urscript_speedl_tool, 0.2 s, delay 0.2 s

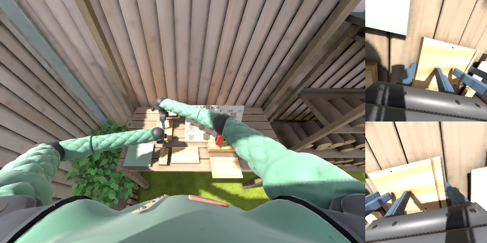R -156 851 636, 1 98 -20, 1 20 98, 89. L -157 856 495, 1 92 40, 0 -40 92, 49. Base. Head 0 52. Camera 1642, 0 79 61, 100 0 0

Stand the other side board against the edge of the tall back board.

speedl(in_tool([-0.001, -0.014, -0.052, 0.02, 0.00, 0.01]), a=5) # right
rq_move(58) # right
speedl(in_tool([0.000, 0.024, -0.051, -0.01, -0.01, 0.02]), a=5) # left
rq_move(150) # left
set_base([0.000, 0.000, 0.00])
set_head([0.00, 0.00])
